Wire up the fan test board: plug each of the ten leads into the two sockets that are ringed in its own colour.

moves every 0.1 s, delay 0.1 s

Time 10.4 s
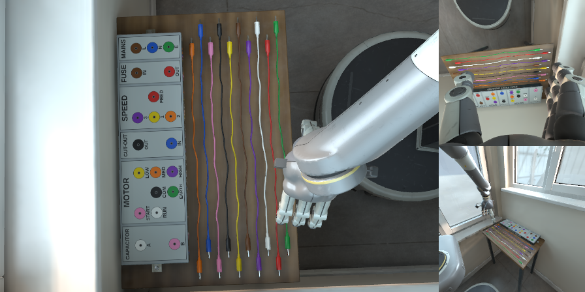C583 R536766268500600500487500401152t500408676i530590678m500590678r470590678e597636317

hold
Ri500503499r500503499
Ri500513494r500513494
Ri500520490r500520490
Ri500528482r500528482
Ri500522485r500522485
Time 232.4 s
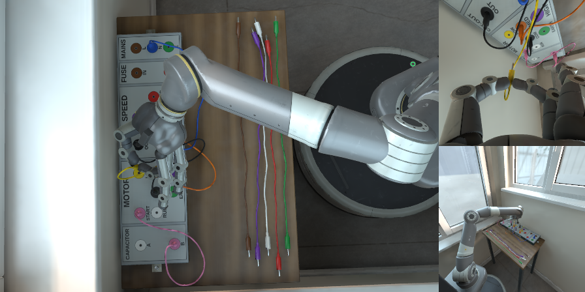C583 R450805275454567442576496435003t500484659i530596676m500511660r470596676e572745278

R494525500
R498517501i500498501m500473481r500498501
R500508501t500516489i500496501m500478485r500496502
Rt500513491i500494502m500482489r500493503
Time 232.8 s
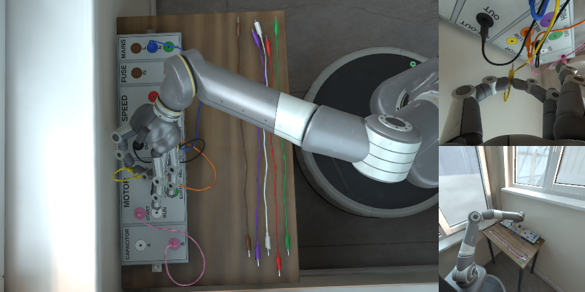C583 R448812275452563439576495435003t500484659i530595676m500511660r470595676e570747277

R500500500t500510493m500486492r500496502
Ri500499500r500499500
R500502500i500502499r500502499
R499508501498500501500
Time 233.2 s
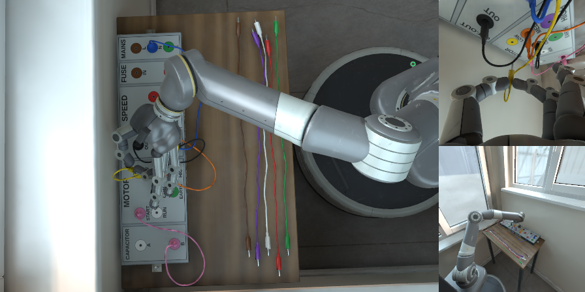C583 R448813275452563439576495435003t500484659i530591677m500511660r470591678e570747277

R498515501496500502500i500503499r500503499e493506499
R499520502496500502500
R501520501497500502500
R501517501
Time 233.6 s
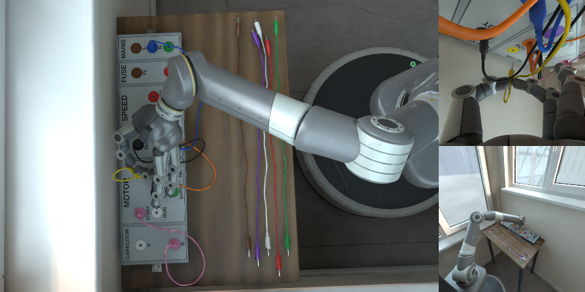C583 R448820275450558436576494435003t500484659i530594676m500511660r470594677e567750277

R500514501
R500510500
R500505500
hold
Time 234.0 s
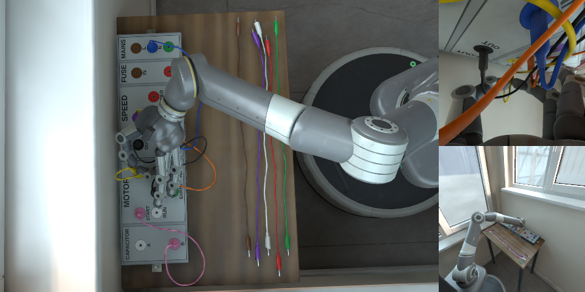C583 R448825275450558436576494435003t500484659i530594676m500511660r470594677e565751277

R500501500t500512492i500501500m500482489r500501499
Rt500514491m500480487
Rt500516490m500477485
Rt500519488m500473481
R501502499500500501500t500520486m500471479
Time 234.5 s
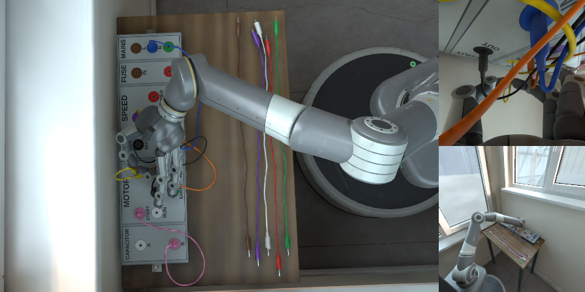C583 R448825275450558436576494435003t500484659i530595676m500511660r470595676e565751277

R501503499
R501503499500500501500t500521485m500471479
R500503500t500519487i500498501m500474482r500498501
R500503500t500518488m500475484
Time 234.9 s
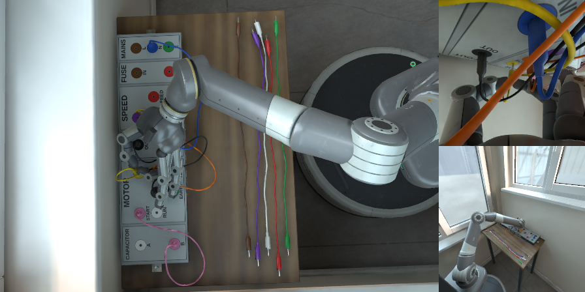C583 R448826275449558436576495435003t500484660i530595676m500510660r470595676e565751277

R500504500t500519486i500499500m500473481r500499501
R501505499498500498500t500521485m500471479
R502504499497500497500r500501500
R502505498497500497500m500470478
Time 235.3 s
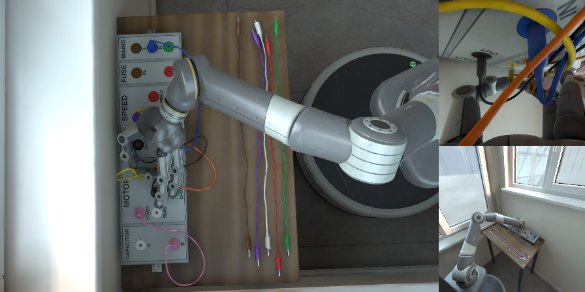C583 R448827275449557435575493435003t500484660i530593677m500510661r470594677e565752277

R503506497498500497500i500501500
R502507497
R501506498499499498500
hold
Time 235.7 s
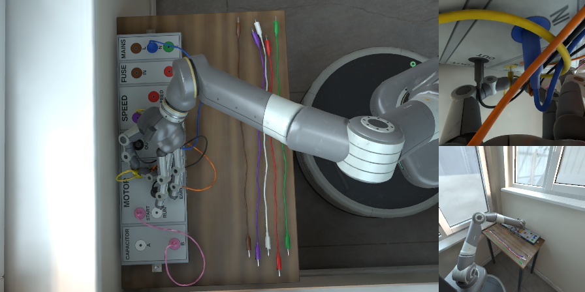C583 R449828275451557434575489435003t500484660i530595677m500511661r470595677e564752278

hold
R501504498
R501506498
R501507498
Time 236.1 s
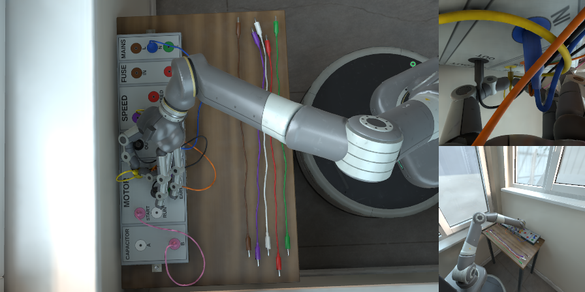C583 R449828275452557434575489435003t500484660i530595677m500511661r470595677e563752278

R501507498
hold
R501506498
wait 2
R500500500500500500500
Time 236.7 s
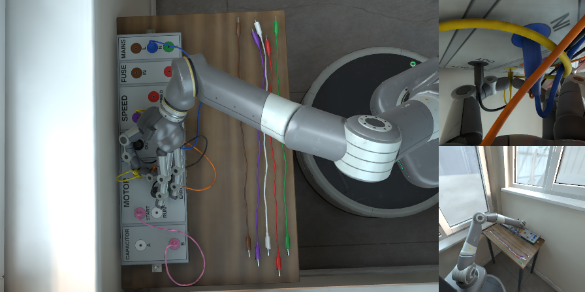C583 R449829275452557433575488435003t500484659i530595676m500511662r470595677e563753278

hold
hold
hold
Rt500520486i500501499m500471478r500501499
Rt500513491i500506497m500481486r500512494
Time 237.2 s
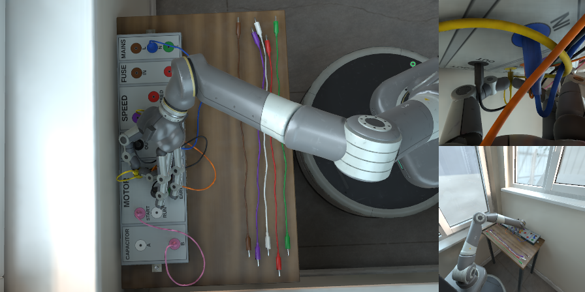C583 R449829275452557433575487435003t500484660i530595676m500511662r470595677e563753278

Rt500503496i500520489m500497495r500517491
Rt500497498i500526483m500506498r500521487
Ri500522485m500506498r500516489
R500500500m500507500r500513490
